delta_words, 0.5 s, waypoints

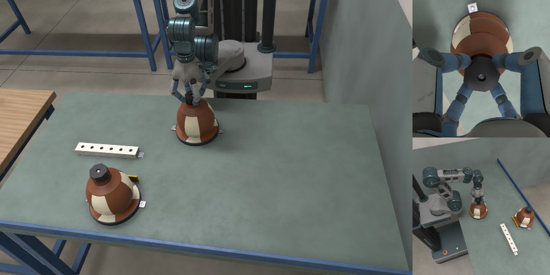R -118 753 887, -1 100 0, -92 -1 -38, 47, tips 0 -34 157, 36 0 157, 0 32 157, -31 0 157. Base. Camera 1785, -6 74 67, 100 9 0

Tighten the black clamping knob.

R right 2 near 2 tipnear 1 cw 60 close 15t500514495i479500491m500477490r521500490 B500500500
